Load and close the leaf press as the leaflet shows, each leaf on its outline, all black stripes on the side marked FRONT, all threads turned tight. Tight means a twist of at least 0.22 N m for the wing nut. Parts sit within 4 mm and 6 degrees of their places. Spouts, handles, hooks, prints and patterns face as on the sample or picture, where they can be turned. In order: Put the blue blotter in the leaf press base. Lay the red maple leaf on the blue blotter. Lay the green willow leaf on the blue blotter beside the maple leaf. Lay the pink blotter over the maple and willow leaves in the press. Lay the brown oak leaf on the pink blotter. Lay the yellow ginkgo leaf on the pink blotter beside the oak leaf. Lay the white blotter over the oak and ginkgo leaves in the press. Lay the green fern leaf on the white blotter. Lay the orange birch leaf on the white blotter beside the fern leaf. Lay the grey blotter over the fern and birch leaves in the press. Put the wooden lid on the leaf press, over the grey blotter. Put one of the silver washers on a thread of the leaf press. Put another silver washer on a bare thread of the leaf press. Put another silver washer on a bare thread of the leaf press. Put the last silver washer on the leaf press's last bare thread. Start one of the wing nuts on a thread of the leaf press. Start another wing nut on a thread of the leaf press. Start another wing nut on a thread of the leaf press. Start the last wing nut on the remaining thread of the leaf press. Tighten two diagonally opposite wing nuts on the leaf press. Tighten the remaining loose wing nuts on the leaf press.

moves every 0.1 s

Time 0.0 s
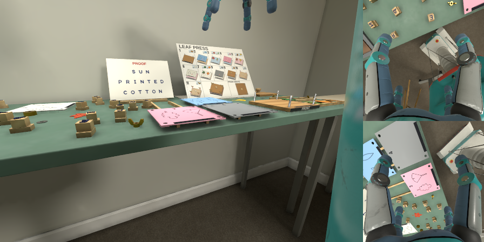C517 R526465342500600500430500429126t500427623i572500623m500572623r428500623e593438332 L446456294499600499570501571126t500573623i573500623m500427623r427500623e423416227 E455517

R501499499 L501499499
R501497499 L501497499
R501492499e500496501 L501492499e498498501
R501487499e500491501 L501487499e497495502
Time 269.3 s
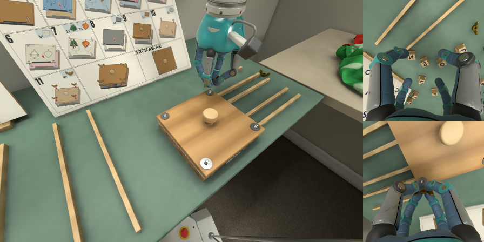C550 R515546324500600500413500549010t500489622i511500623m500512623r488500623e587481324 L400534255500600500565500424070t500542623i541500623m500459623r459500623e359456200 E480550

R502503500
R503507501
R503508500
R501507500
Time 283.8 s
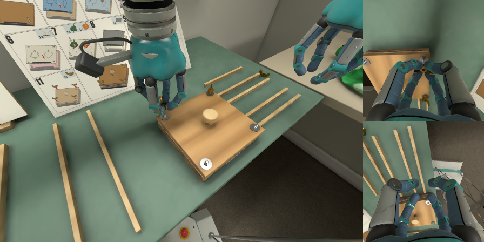C550 R560535315500600500464500407026t500480623i520500623m500520623r480500623e630472297 L490547304500600500402500519009t500511623i511500622m500488623r488500623e424490274 E480550

L500499500m498509495
L500502500m498509495
L500506500t499495498m498509496
L500508500m498509496
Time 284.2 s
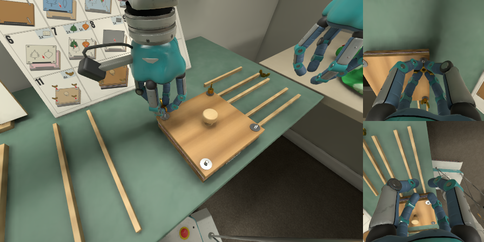C550 R560535315500600500464500407026t500480623i520500623m500520623r480500623e630472297 L490549305500600500402500519009t500511623i511500622m500488623r488500623e424490274 E480550

L501507500m498509496
L501505499i495500497m498509495r510500495
L500504499500504500500m498509495
L499503499500525500500m498509495
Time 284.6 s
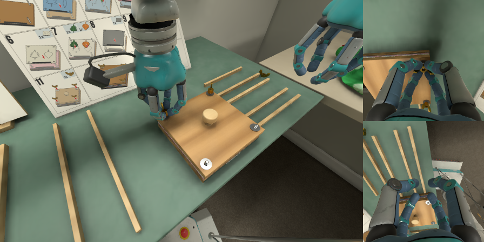C550 R560535315500600500464500407026t500480623i520500623m500520623r480500623e630472297 L490551305500600500403500526009t500511623i512500622m500489623r488500623e425492273 E480550

L500502500500547500500m498508496r509500496
L500500500500557500500m498508496
L500500500500560500500m498508496
L500499500500561500500m498508496
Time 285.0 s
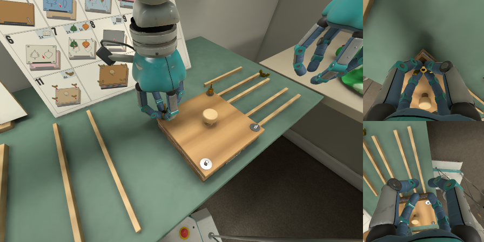C550 R560535315500600500464500407026t500480623i520500623m500520623r480500623e630472297 L490552305500600499456500590010t500511623i512500622m500488623r489500623e425487275 E480550

L500499500500560500500m498509496
L500499500501560500500m498509496
L500499500501560499500m498509496
L501499500500560500500m498509496
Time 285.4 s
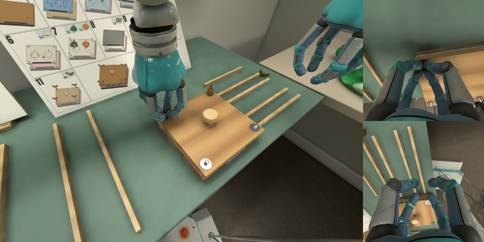C550 R560535315500600500464500407026t500480623i520500623m500520623r480500623e630472297 L490552305500600500532500595010t500511623i512500622m500488623r489500623e425483276 E480550

L501499500500560500500m498509495
L501499500500560500500m498509496
L501499500500560500500m498509495
L501499500500561500500m498509496
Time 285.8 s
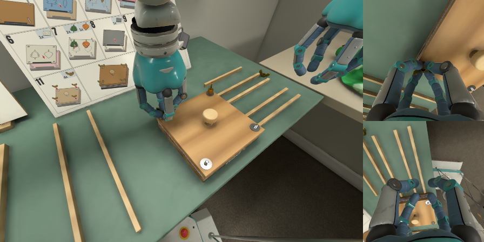C550 R560535315500600500464500407026t500480623i520500623m500520623r480500623e630472297 L490552305499600500597501524010t500511623i512500622m500488623r489500623e426479278 E480550

L501499500500561499500m498509495
L501499500500560499500m498509495
L501499500500560500500m498509496
L501499500500561500500i495500498m498509496
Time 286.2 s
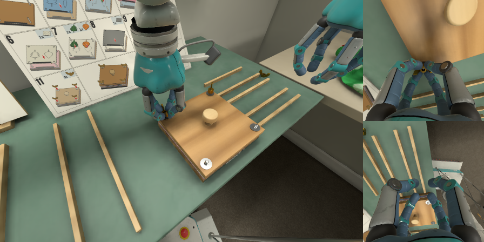C550 R560535315500600500464500407026t500480623i520500623m500520623r480500623e630472297 L490552305500600500586500449010t500511623i511500622m500488623r489500623e427477278 E480550

L501499499500561500500m498509496
L501499499500560499500m498509496
L501499499500560499500m498509496
L501499499500561500500m498509496
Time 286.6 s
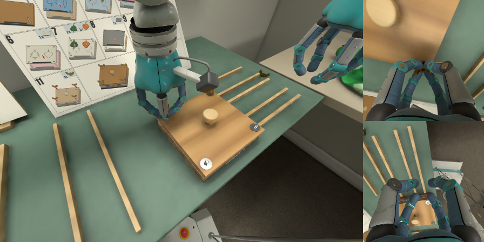C550 R560535315500600500464500407026t500480623i520500623m500520623r480500623e630472297 L490552305500600500514500401010t500511623i512500622m500488623r489500623e427474279 E480550

L501499499501561500500m498509496
L501499499500561500500m498509496
L501499499500556500500m498509496
L501499499500536500500i496501498m498507496r508501496
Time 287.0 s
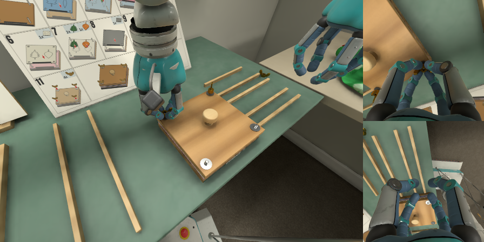C550 R560535315500600500464500407026t500480623i520500623m500520623r480500623e630472297 L490552305500600500433500426010t500512623i512500622m500489623r489500623e427473279 E480550

Li495501498m498507496r508501496
Lt500494497i494501498m498508496
Li494501498m498508496
L501499499500500500500t500495497i496501498m499506497r507501496
Lt500498499i499500499m500502499r502500499
Lt500501500i501500500m500499500r499500500
Lt500502500i502500500m500498500r498500500
Lt500503500i503500500m500497500r498500500
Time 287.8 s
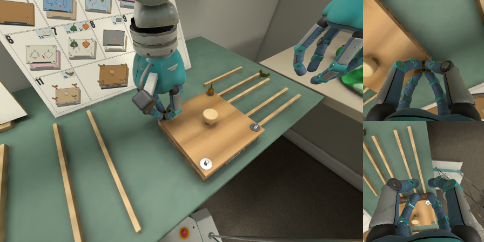C550 R560535315500600500464500407026t500480623i520500623m500520623r480500623e630472297 L490552305500600500424500435012t500513623i513500623m500487623r487500623e428473279 E480550

Lt500502500
Li501500500r499500500
hold
Li499500500
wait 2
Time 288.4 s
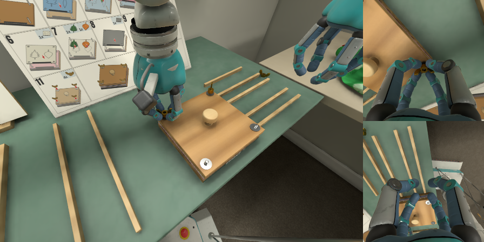C550 R560535315500600500464500407026t500480623i520500623m500520623r480500623e630472297 L491553305500600500424500435017t500515623i514500623m500485623r485500623e428473279 E480550

R500500504500491500500 L500489499
R501500509500481500500 L500478499
R502500514500470500500 L498466499500499500500
R503501519500461500500 L495458497500497500500m500501500
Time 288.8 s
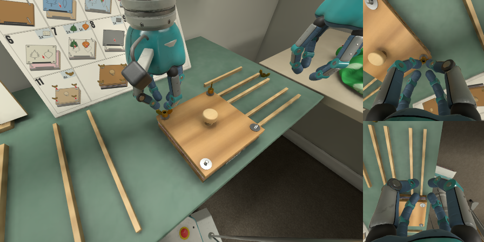C550 R560535320500600500497500400026t500480623i520500623m500520623r480500623e629472298 L490542304500600500425500434017t500515623i514500623m500485623r485500623e426468279 E480550

R503502522500454500500 L484455491500492500500i501500500
R504502524500450500500 L472459484500486500500
R504501525500448500500 L461471478500481500500
R503501524500448500500 L454485474500477500500
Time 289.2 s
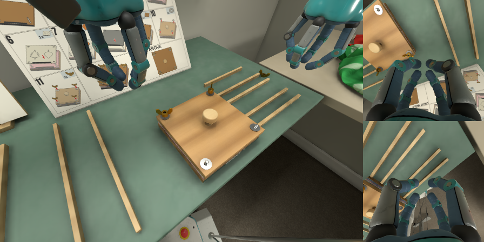C550 R562536329500600500558500418026t500480623i520500623m500520623r480500623e628472300 L479528298500600501439501421016t500515623i514500623m500485623r485500623e412456276 E480550

R503502524500449500500 L451494472499475500500m500499500
R504502525500448500500 L449498472499475500500
R504502525500448500500 L449499472499475500500
R504502524500448500500 L450500472500474500500r499500500
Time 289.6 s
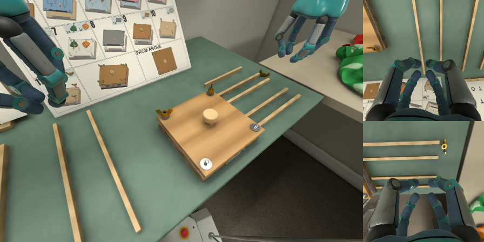C550 R563538341500600499600500490026t500480623i520500623m500520623r480500623e625474303 L455527285501600500476500403017t500515623i515500623m500485623r485500623e390453264 E480550

R504502524500448500500 L450499472500475501500
R504503524500448500500 L450499471499475501500
R504506524501448500500 L450499472499475500500
R504510525501448500500 L450499472500475500500
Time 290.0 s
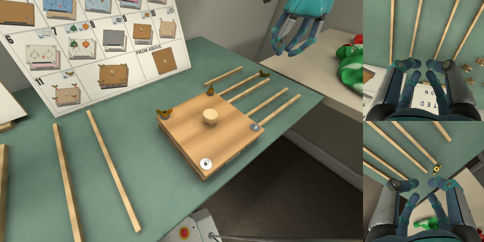C550 R564541352500600500578500562026t500480623i520500623m500520623r480500623e621475306 L433527273500600500514500401017t500515623i515500623m500484623r485500623e372452245 E480550

R504519524500449500500 L450499472500475500500
R503526522500454500500 L450499472500475501500e476489440
R503529515500467500500 L450499472500475501500
R502527507500481500500 L452500473500476500500
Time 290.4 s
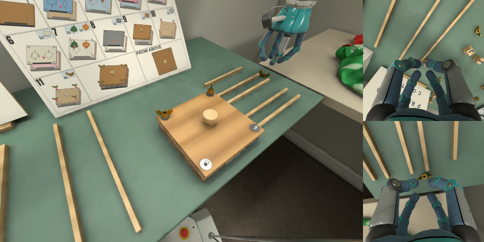C550 R565552360500600499532501595026t500480623i520500623m500520623r480500623e616481310 L411528261500600501550500413017t500515623i515500623m500484623r485500623e362448218 E480550

R501519502501492500500 L460507477499480500500
R500510500 L470514483499485500500
R500504500 L483516491500492501500
R500501500 L494514497500497501500
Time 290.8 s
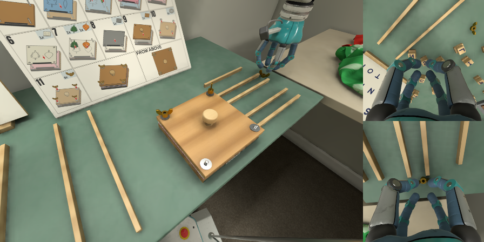C550 R565557361500600500528500596026t500480623i520500623m500520623r480500623e614484310 L400534255500600500565500424017t500515623i515500623m500484623r485500623e360448203 E480550

L500507500
R501499499
L500499499
hold
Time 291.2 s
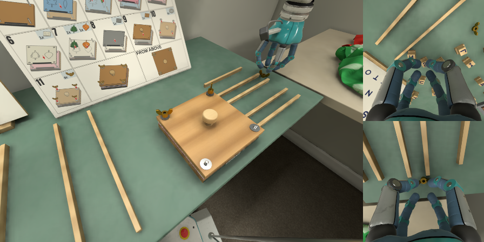C550 R565557361500600500528500596026t500480623i520500623m500520623r480500623e614484310 L400535255500600500565500424017t500515623i515500623m500484623r485500623e360449204 E480550

hold
hold
R499504501
R499509501500501500500
R499512500
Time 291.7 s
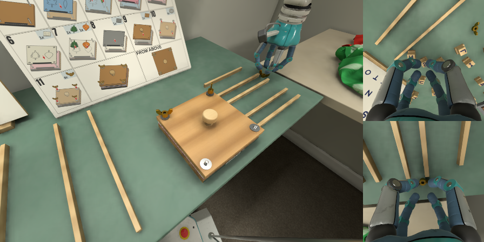C550 R565559361500600500528500596026t500480623i520500623m500520623r480500623e613485310 L400535255500600500565500424017t500515623i515500623m500484623r485500623e360449204 E480550

R500512500
R500509500
R500506499
R500502499
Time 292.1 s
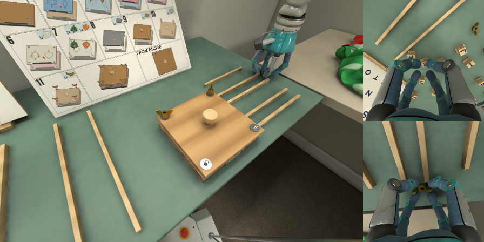C550 R565564361500600500529500596026t500480623i520500623m500520623r480500623e612487310 L400535255500600500565500424017t500515623i515500623m500484623r485500623e360449204 E480550

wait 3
R500500499
Rt500504500i495500500m500495500r504500500
hold
hold
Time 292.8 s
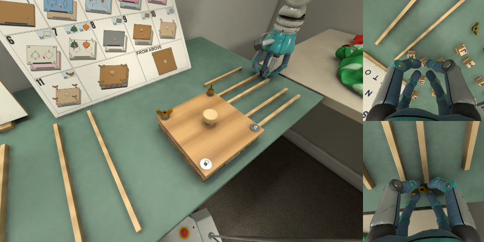C550 R565564361500600501529500596021t500483623i517500623m500517623r482500623e612487310 L400535255500600500565500424017t500515623i515500623m500484623r485500623e360449204 E480550

Rt500504500i495500500m500495500r504500500
Rt500504500i495500500m500495500r504500500
Rt500504500i495500500m500495500r504500500
R501501499t500504500i495500500m500495500r504500500
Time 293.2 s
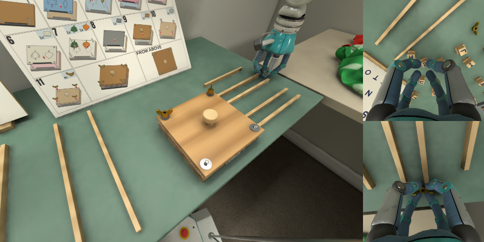C550 R565564361500600501529500596012t500487623i513500623m500512623r486500623e612487310 L400535255500600500565500424017t500515623i515500623m500484623r485500623e360449204 E480550

Rt500499500i495500500m500499500r505500500
R501500499t500501499i498500499m500498499r502500499
Rt500504497i494500496m500493496r507500496
Rt500507497i492500495m500490495r508500495
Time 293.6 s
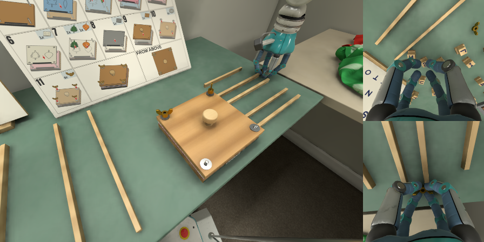C550 R565564361500600500529500596011t500487622i511500623m500511623r487500623e612487310 L400535255500600500565500424017t500515623i515500623m500484623r485500623e360449204 E480550

hold
Rt500505498m500492496
R500500499
hold
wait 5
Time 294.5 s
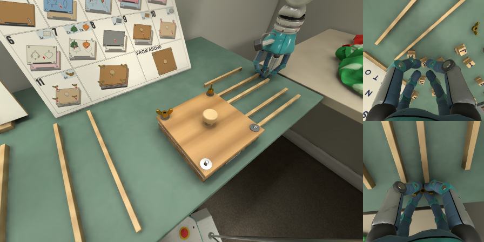C550 R565564361500600500529500596010t500488623i511500623m500511623r487500623e612487310 L400535255500600500565500424017t500515623i515500623m500484623r485500623e360449204 E480550

R500495499
R500489499
R500480500
R500472500
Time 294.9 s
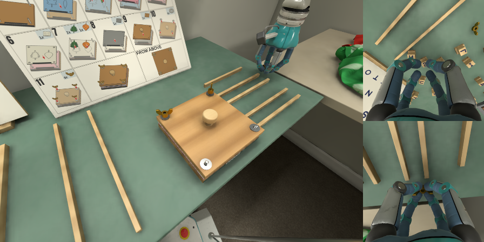C550 R565558361500600500529500596010t500488623i511500623m500511623r487500623e613485310 L400535255500600500565500424017t500515623i515500623m500484623r485500623e360449204 E480550

R500464500
R500459499
R499455496
R499453491
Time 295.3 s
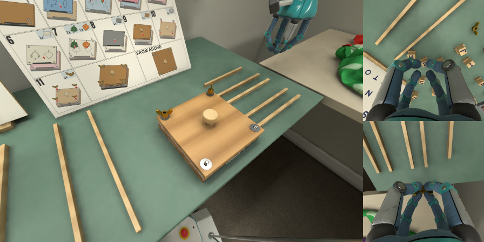C550 R565543361500600501529500596010t500488623i511500623m500511623r487500623e616477310 L400535255500600500565500424017t500515623i515500623m500484623r485500623e360449204 E480550

R498457483
R497466476499501500500
R497478473
R497488474
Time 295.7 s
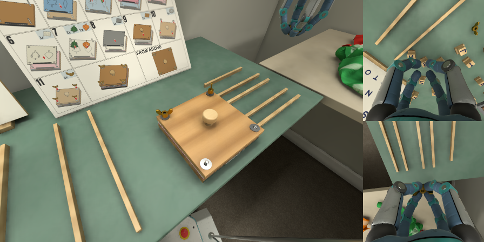C550 R564529352500600500529500596010t500488623i511500623m500511623r487500623e621469307 L400535255500600500565500424017t500515623i515500623m500484623r485500623e360449204 E480550

R498494479
R498497485
R499499492
hold
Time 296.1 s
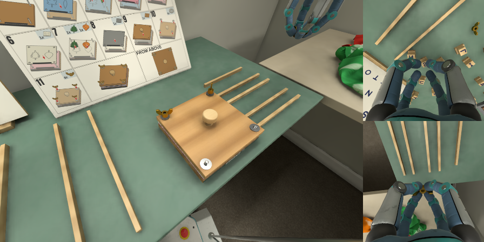C550 R563528345500600500529500596010t500488623i511500623m500511623r487500623e624467305 L400535255500600500565500424017t500515623i515500623m500484623r485500623e360449204 E480550

hold
B500500501
B500500507
B500500518
B499500532
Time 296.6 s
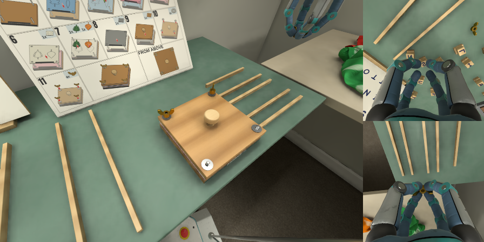C550 R563528345500600500529500596010t500488623i511500623m500511623r487500623e624467305 L400535255500600500565500424017t500515623i515500623m500484623r485500623e360449204 E480550

R499498499 B498501544
B498502554
L499499500 B498504563
L499499499 B499505572
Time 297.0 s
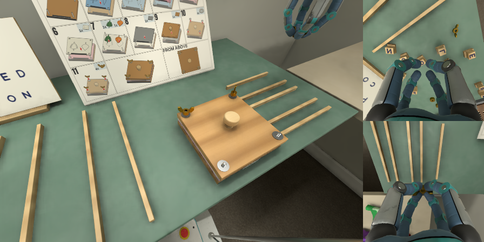C550 R563528345500600500529500596010t500488623i511500623m500511623r487500623e621467308 L400535255500600500565500424017t500515623i515500623m500484623r485500623e360449201 E480550

R499499500 B498506577
B498508577
B498511576
B498513574
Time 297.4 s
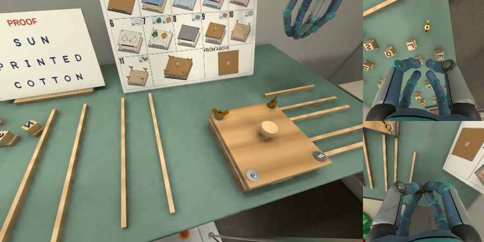C550 R563528345500600500529500596010t500488623i511500623m500511623r487500623e623467305 L400535255500600500565500424017t500515623i515500623m500484623r485500623e360449204 E480550

B498515568
B498517561
B498519552
B499521543
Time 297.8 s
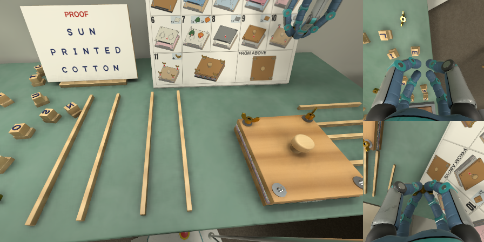C550 R563528345500600500529500596010t500488623i511500623m500511623r487500623e623467305 L400535255500600500565500424017t500515623i515500623m500484623r485500623e360449204 E480550

R501498499 L500499500 B501522534
B502523521
L500499501 B498524504
R502499499 B486524487
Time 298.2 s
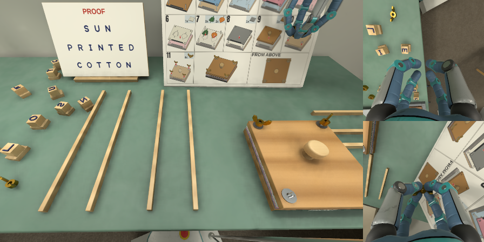C550 R563528345500600499529500596010t500488623i511500623m500511623r487500623e624467304 L400535255500600500565500424017t500515623i515500623m500484623r484500623e360449203 E480550

L502497498 B471523483
B459520482
B453518477
R500499499 B452516475
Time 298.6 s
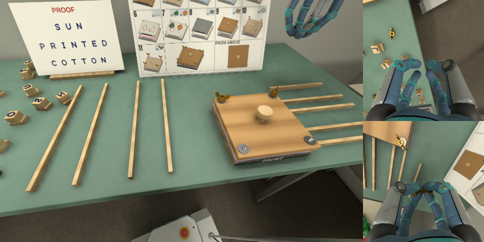C550 R563527345500600500529500596010t500488623i511500623m500511623r487500623e624467305 L400535255500600500565500424017t500515623i515500623m500484623r484500623e360449205 E480550

Ri494500497m499492496r508500496 B459514479
B472513489
R499500502 L500500501 B487512504
B499513509
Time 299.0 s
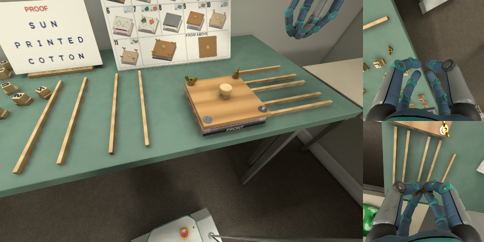C550 R563528345500600500529500596010t500488623i511500623m500511623r487500623e623467305 L400535255499600500565500424017t500515623i515500623m500484623r484500623e359449205 E480550

B505512491
B507512463
R504498497 L502498500 B509512440
L501498500 B509510431
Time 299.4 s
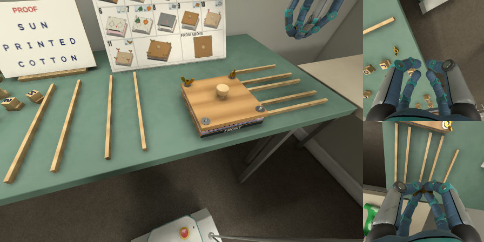C550 R563528345500600500529500596010t500488623i511500623m500511623r487500623e624467305 L400535255500600500565500424017t500515623i515500623m500484623r484500623e359449205 E480550

R500499501500501500500 B509509428
L500499501 B509508433
B507506447
R499499500 B505504465
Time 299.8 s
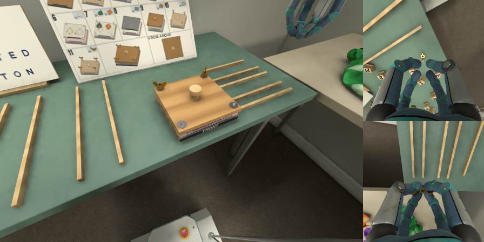C550 R564528345500600500530500595010t500488623i511500623m500511623r487500623e624467304 L400535256500600500565500424017t500515623i515500623m500484623r484500623e360449205 E480550

R499499500 L500499499
hold
R500498499500499500500m499492496 L500498497
Rm499492496 L501498497
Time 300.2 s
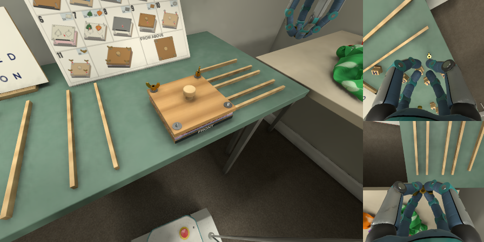C550 R563528345500600500530500595010t500488623i511500623m500511623r487500623e624467305 L400535255500600500565500424017t500515623i515500623m500484623r484500623e360449204 E480550

Rm499492496
Rm499492496
Rm499492496
Rm499492496
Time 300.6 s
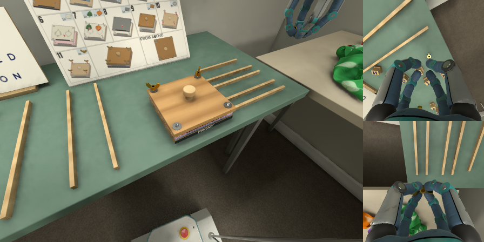C550 R563528345500600500529500596010t500488623i511500623m500511623r487500623e624467305 L400535255500600500565500424017t500515623i515500623m500484623r484500623e360449204 E480550

Rm499492496
Rm499492496
R497499498500497500500m499492496 Lt500505500i505500501m500496500r496500500 B500500500
R491501492500490500500m499492496r509499495
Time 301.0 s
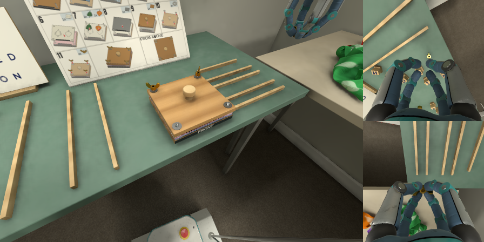C550 R563528345500600500528500596010t500488623i511500623m500511623r487500623e624467305 L400535255500600500565500424018t500516623i515500623m500484623r484500623e360449204 E480550

R482504485500481500500m499492496
R473506479500472500500m499492496 Li502500500
R465507473500464500500m499492496r508499496
R460509469500458500500m499492496
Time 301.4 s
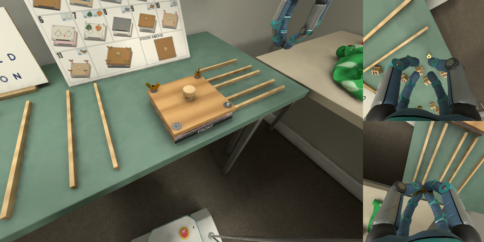C550 R552531336500600500489500599010t500488623i511500623m500511623r488500622e619471309 L400535255500600500565500424026t500520623i519500623m500481623r481500623e360449204 E480550

R457511466500454500500
R456510466500454501500
R457511467499455500500
R462514470499460500500
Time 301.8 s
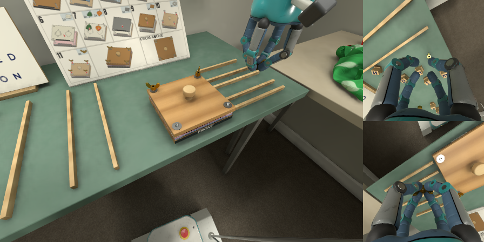C550 R536535323500600500434500575010t500488623i511500623m500511623r488500622e606480316 L400535255500600500565500424026t500520623i519500623m500481623r481500623e360449204 E480550

R470517476500468500500
R482519486500481501500
R492517493500491501500
R499511497
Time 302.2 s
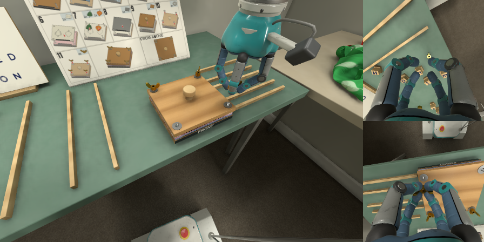C550 R525543315500600500410500544010t500488623i511500623m500511623r488500622e597486319 L400535255500600500565500424026t500520623i519500623m500481623r481500623e360449204 E480550

R500505499
R500502500
hold
hold
